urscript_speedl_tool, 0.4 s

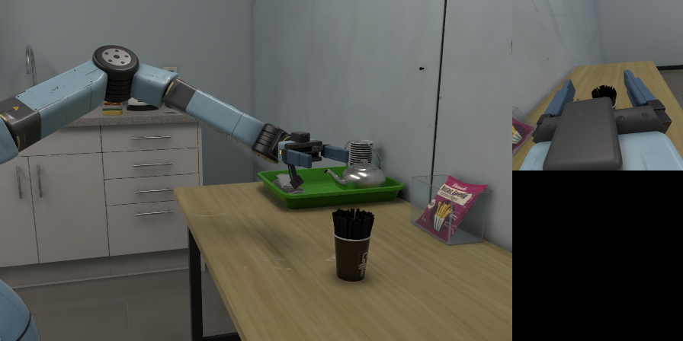R 154 224 1096, 52 0 -86, -86 0 -52, 94. Camera 1217, 0 22 97, 100 0 0

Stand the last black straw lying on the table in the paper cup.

halt
